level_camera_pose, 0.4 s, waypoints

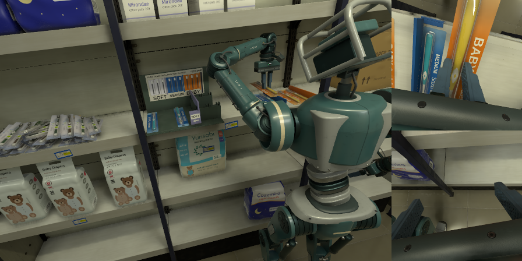R 799 803 859, -26 77 59, 92 0 40, 110. L 320 332 998, 2 100 -9, -98 0 -20, 17. Base. Camera 1595, -5 48 88, 100 9 0
R700701465474577559592500540110 L580583500502600491402500480017 B500500500

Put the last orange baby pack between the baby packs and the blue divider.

L611595506503600491402501480014
